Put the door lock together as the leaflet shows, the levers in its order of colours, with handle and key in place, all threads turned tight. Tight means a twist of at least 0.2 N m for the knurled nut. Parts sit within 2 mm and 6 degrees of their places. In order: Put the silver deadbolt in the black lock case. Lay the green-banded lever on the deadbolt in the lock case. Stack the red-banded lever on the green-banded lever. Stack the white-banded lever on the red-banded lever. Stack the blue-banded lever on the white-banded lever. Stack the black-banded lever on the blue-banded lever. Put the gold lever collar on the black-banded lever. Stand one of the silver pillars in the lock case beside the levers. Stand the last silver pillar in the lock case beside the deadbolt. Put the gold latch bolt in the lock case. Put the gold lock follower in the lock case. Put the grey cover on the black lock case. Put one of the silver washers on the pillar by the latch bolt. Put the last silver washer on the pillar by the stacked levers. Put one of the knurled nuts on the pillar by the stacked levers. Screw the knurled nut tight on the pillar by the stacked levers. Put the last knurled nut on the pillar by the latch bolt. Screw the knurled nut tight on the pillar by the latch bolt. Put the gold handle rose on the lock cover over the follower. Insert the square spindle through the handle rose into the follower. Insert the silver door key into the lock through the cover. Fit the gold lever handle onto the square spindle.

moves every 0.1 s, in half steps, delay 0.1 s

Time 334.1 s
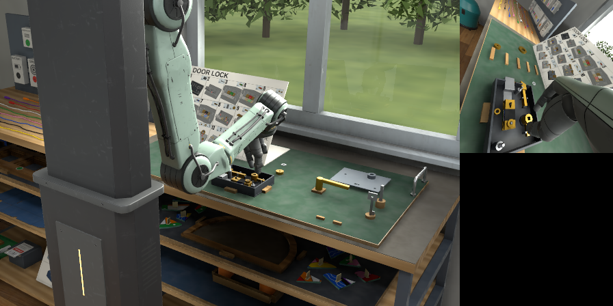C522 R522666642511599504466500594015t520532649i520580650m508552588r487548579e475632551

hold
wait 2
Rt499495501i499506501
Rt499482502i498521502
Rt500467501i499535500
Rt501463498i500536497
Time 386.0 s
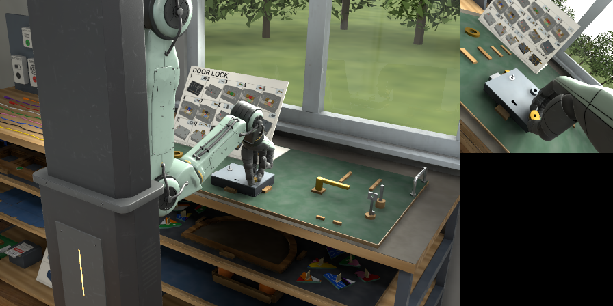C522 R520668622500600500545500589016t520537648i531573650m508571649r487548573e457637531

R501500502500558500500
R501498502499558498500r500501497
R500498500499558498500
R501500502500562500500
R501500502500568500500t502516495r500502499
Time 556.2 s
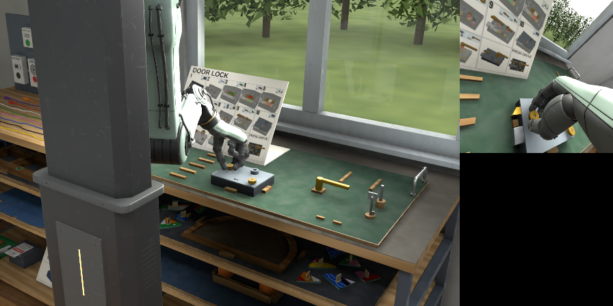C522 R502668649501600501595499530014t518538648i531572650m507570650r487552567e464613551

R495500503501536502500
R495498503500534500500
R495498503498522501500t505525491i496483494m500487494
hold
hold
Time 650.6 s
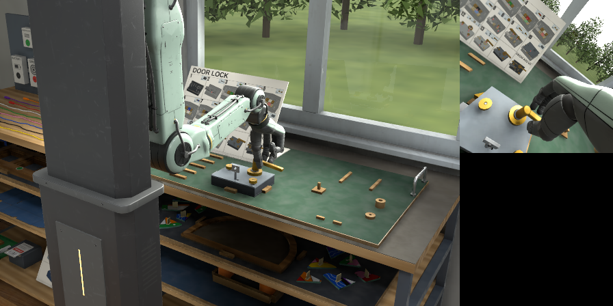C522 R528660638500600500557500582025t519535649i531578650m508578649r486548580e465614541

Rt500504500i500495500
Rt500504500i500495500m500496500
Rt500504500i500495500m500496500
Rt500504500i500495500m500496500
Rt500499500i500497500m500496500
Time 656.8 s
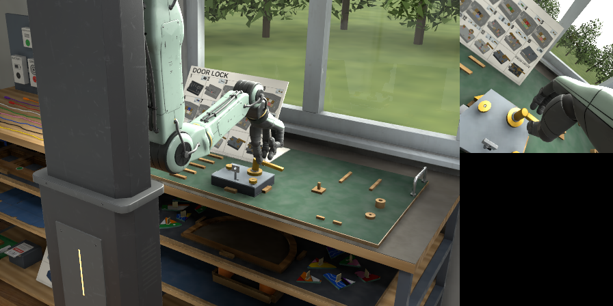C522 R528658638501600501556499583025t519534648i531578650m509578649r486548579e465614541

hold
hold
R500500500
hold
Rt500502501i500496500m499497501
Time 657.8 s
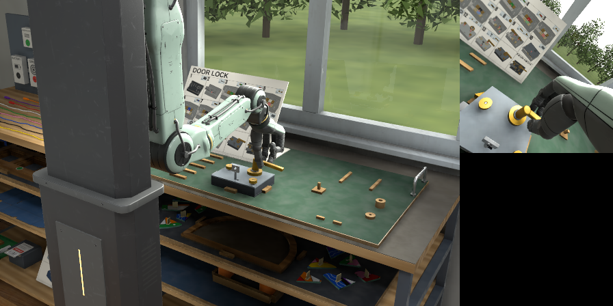C522 R528660638501600501555499583017t520537649i531573650m508574650r486548579e465614541

Rt500500499i500499500m500494500
Rt500508497i499495498m500496498
Rt502523492i497489495m499491495r500501497
Rt504536486i496483493m499486492r500500496
Rt505538483i496482492m499484491
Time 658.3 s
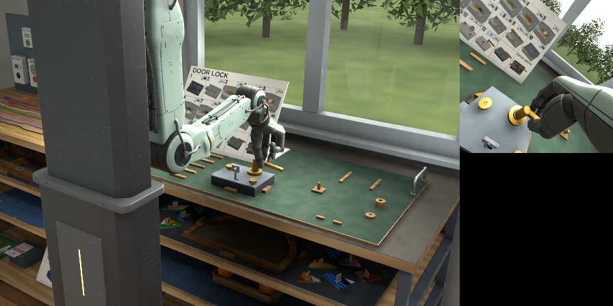C522 R528661638500600501555499583009t520540648i531568650m508568650r486548579e465614541

R500496500t505537484i497481492r500500497
Rr500500497
Rt504536484r500500497
Rm497483491r500501497
Rr500501497
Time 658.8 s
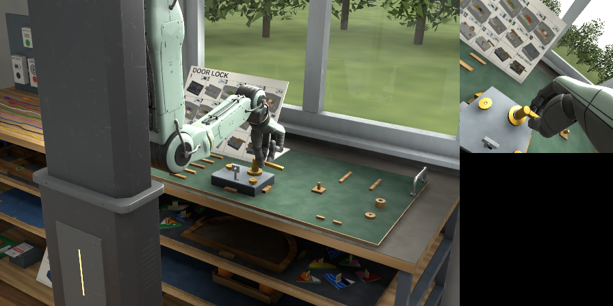C522 R528660638500600501555499583008t520542648i532568650m510569650r486549573e465614541

hold
Rt505536484r500501497
hold
R495496503496502493500
R489494506492504484500r500502499
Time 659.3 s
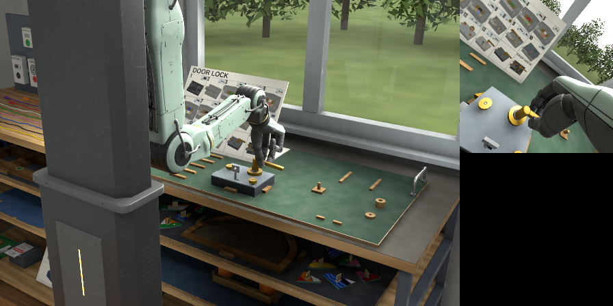C522 R528660638501600501555499583008t520542648i532568650m510569650r486550569e465614541

R486492507492502480500
R488494506493502481500
R493496504
R498498501498500496500
hold
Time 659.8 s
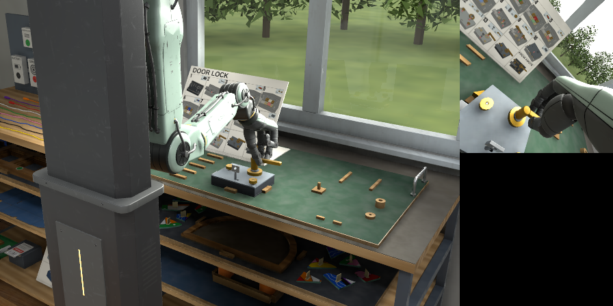C522 R526659640515599494557496582008t519542648i532568650m510569650r486552568e464614540

R500498500
R500498500501500502500
R505502497507500510500
R508504494511502517500
R506504495508502511500
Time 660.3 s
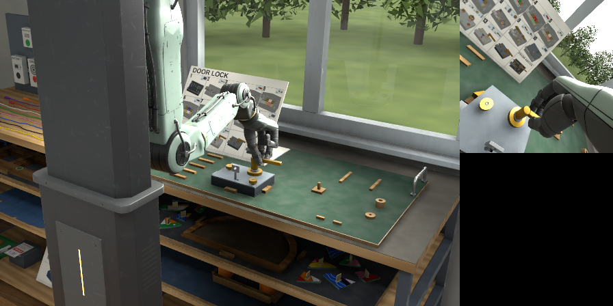C522 R527659640512599496557496582008t519542648i532568650m510569650r486552568e464614540

hold
Rt506536484
hold
hold
hold
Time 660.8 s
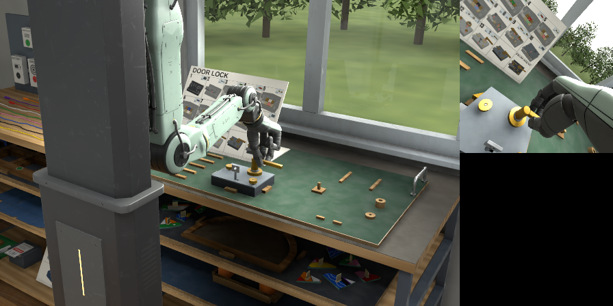C522 R527660639507600499558496581008t520542648i532568650m510569650r486552568e464614540

R500500500
R500504500
R500506500
hold
hold
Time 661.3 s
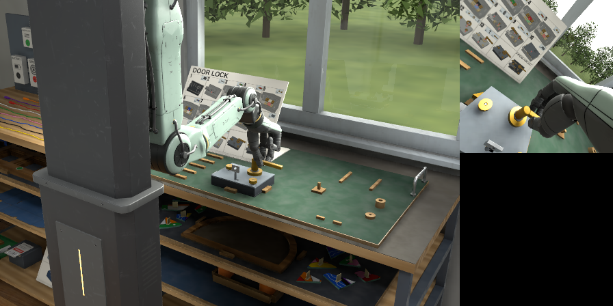C522 R527660639507600499558496581008t520542648i532568650m510569650r486552568e464614540

hold
R497502499
Rt507536483m497482490
hold
hold
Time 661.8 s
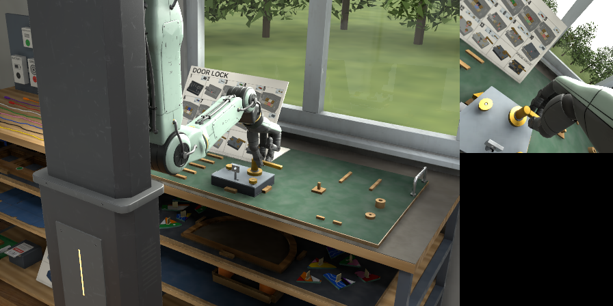C522 R527660639507600499558496581008t520542648i532568650m508569650r486552568e464614539

hold
R500504500t504519494i497491497m500491496
Rt500500501i500499500m501500500
Rt500499500i500501500
Rm500501500
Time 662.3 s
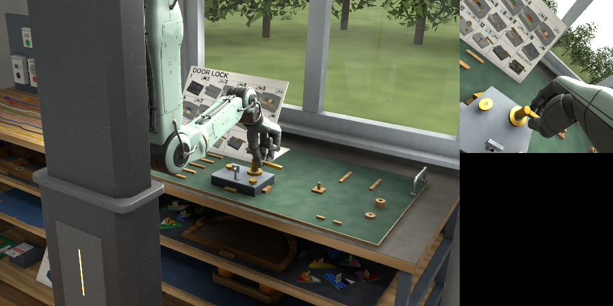C522 R527660639507600500558496581010t519540649i532569650m509569650r486552568e464614539

Rt500500499i500501500
Ri500501500m499501500
Rt501496500i500505500m499505500r500500501
Rt501493500i500509499m499509499r500498505
Rt500494500i499507499m500507499r500499506
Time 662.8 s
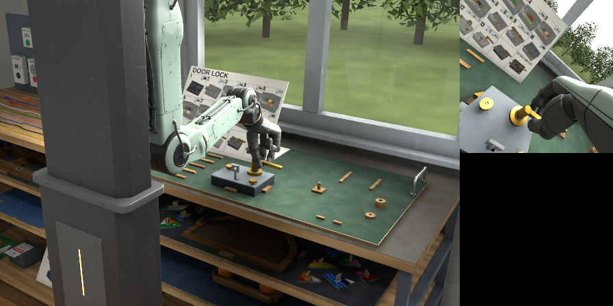C522 R527661639507600499558496581017t520537648i532573650m508573650r486552568e464614539

Rt500498500i499504500m501503500r500499506
Rr500499506
Rt500502500r500498505
R500492500i500499500r500498504
R500482500
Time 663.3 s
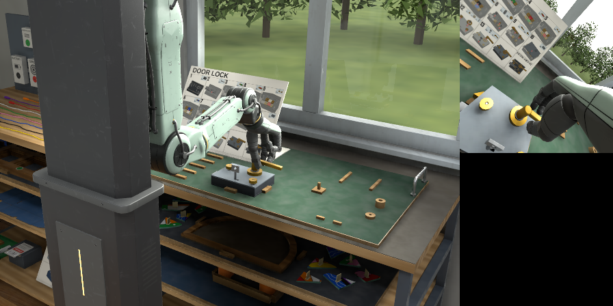C522 R527661639507600499558496581025t520534648i531578650m508578650r486549577e464614539

R500474500
R500464500r500500501
R500470500
R500484500
hold
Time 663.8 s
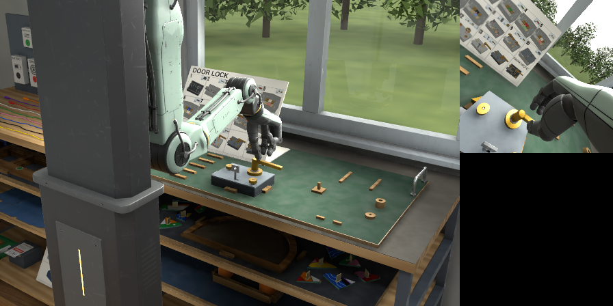C522 R527653639507600499558496581024t520535648i531577650m508578650r486548580e464614540

hold
hold
R501472497t500496500i500504500m500504500
R498444492499500503500t500492500i500508500m500507500
R495428478500500504500t500489500i500511500m500510500
R495428464501500506500t500490500i500510500m500510500
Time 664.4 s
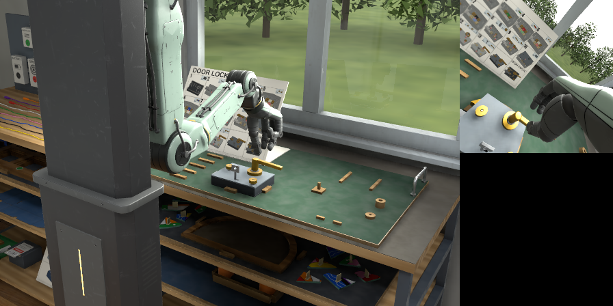C522 R527647638507600499558497581031t520531648i531581650m509581650r486548580e465614541

R491440453499500507500
R490458447499500507500
R490476451501500506500
R493490461500500504500
R495498478
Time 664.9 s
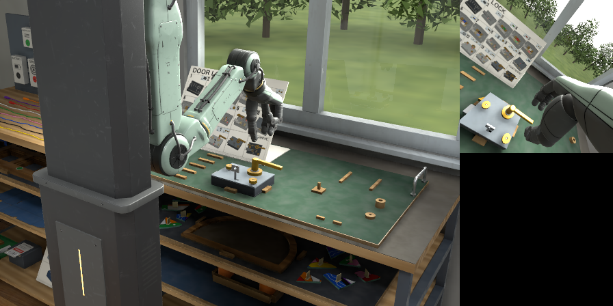C522 R524633626501600501558498581050t520522648i531591650m509591650r486548580e462614537

hold
hold
hold
hold
hold
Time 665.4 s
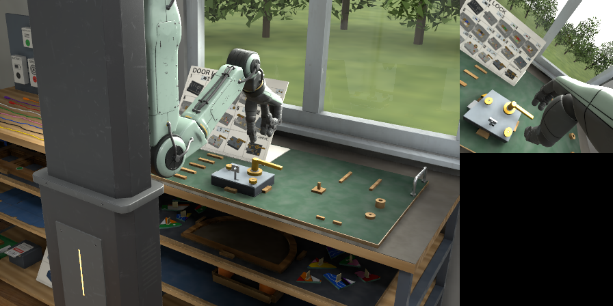C522 R524633623500600501558499581050t520522648i531591650m509591650r486548580e461614536

hold
hold
hold
hold
hold
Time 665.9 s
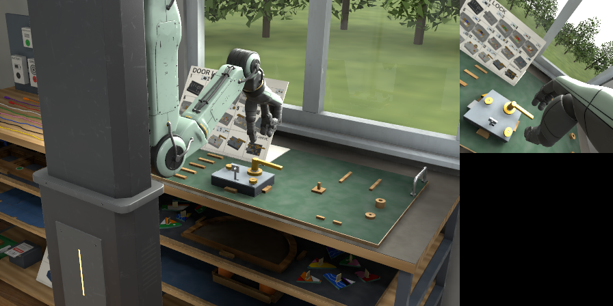C522 R524633623500600500558499581050t520522648i531591650m509591650r486548580e461614536

hold
hold
hold
hold
hold
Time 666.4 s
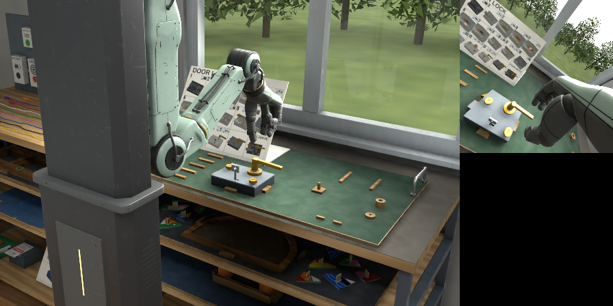C522 R524633623500600500558499581050t520522648i531591650m509591650r486548580e461614536

done
